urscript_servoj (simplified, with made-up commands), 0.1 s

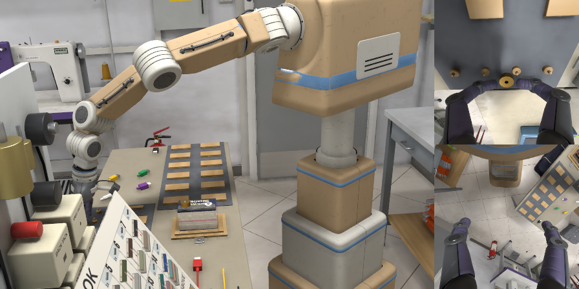R joints 149 -16 -129 51 63 106 -157, 283 30 528, 0 0 -100, 0 100 0, 126, tips 0 -74 146, 0 74 147. L joints 59 81 -109 48 -36 21 39, 206 764 9, 10 14 -98, -82 57 0, 29, tips 0 23 130, 0 -22 131. Torso joints 612. Base. Camera -804 1058 623, 75 -55 -38, -61 -79 -6
right: servoj([2.6086, -0.2786, -2.2520, 0.8906, 1.1014, 1.8511, -2.7323])
right: rq_move(0)
right: set_thumb([0.000, -0.074, 0.146])
right: set_index([0.000, 0.074, 0.147])
left: servoj([1.0222, 1.4073, -1.9109, 0.8455, -0.6235, 0.3587, 0.6833])
left: rq_move(196)
left: set_thumb([0.000, 0.023, 0.130])
left: set_index([0.000, -0.022, 0.131])
set_torso([0.612])
set_base([0.000, 0.000, 0.0000])

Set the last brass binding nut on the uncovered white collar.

left: servoj([1.0201, 1.4078, -1.9104, 0.8477, -0.6210, 0.3563, 0.6855])
left: rq_move(210)
left: set_thumb([0.000, 0.016, 0.130])
left: set_index([0.000, -0.017, 0.130])
set_base([0.000, 0.000, 0.0001])
